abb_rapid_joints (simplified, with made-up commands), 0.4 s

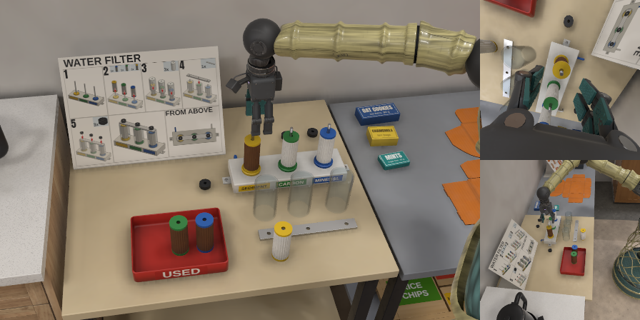R joints 129 56 47 90 111 83 -24, 775 -471 208, -1 0 -100, 75 -66 0, 66. Torso joints 564. Camera 135 426 1132, 44 -57 -70, -78 -63 2
MoveAbsJ [129.3,55.9,47.5,89.9,111.1,82.8,-24.0], v10, fine, tool0;
g_MoveTo 66.2;
Set_torso [564.0];

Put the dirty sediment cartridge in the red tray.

MoveAbsJ [125.0,55.4,46.4,90.8,109.4,77.2,-22.9], v200, fine, tool0;
